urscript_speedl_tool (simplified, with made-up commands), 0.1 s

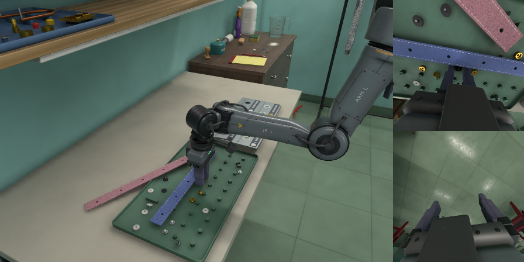R 840 582 1253, 0 100 0, 97 0 23, 94. L 12 603 706, 0 100 0, 45 -1 89, 24. Base. Camera 627, 0 52 85, 100 1 0

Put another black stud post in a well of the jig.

right: speedl(in_tool([0.000, 0.000, 0.000, 0.00, 0.00, 0.00]), a=5)
right: rq_move(0)
left: speedl(in_tool([0.000, 0.000, 0.012, 0.00, 0.00, 0.00]), a=5)
left: rq_move(189)
set_base([0.000, 0.000, 0.00])
